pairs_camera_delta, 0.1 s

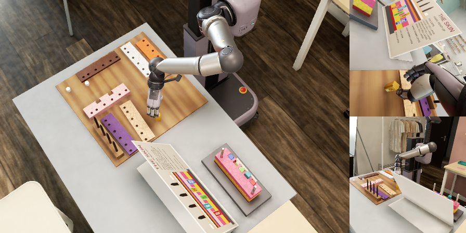R -71 -27 1668, 2 45 89, -22 87 -44, 30, tips 12 18 104, 17 61 105, 3 61 106, -10 61 102. Base. Camera 1576, -2 -45 -90

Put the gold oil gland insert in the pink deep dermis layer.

position x=+0 y=+0 z=+0 rotation rx=+0.0 ry=-2.3 rz=-4.9 grip=+1 thumb thumb_x=+0 thumb_y=+1 thumb_z=+0 index index_x=+0 index_y=+0 index_z=+0 middle middle_x=+0 middle_y=+0 middle_z=+0 ring ring_x=+0 ring_y=+0 ring_z=+0 | base forward=+0 left=+0 turn_left=+0.0
